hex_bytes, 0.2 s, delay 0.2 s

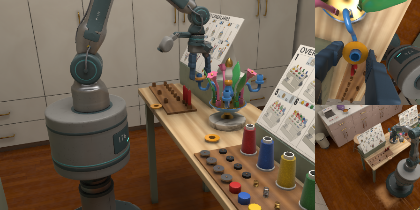R 134 388 1320, -9 99 -7, -94 -11 -33, 54. Base. Camera 1330, -2 36 93, 100 5 0

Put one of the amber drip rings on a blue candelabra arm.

8008008008008008003A8800800800
